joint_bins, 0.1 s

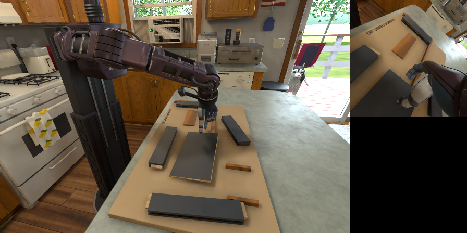R joints 93 17 -118 60 127 -60 -70, 563 -59 65, 6 -30 -95, -17 94 -31, 52, tips 13 7 104, 20 72 106, 5 72 105, -8 34 56, -18 33 50. Torso joints 767. Base. Camera 730 -560 400, -43 77 -48, 88 47 -3

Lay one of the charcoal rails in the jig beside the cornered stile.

126 129 128 127 127 128 126 164 128 128 128 128 128 128 128 128 128 128 128 128 128 128 128 128 128 128 128
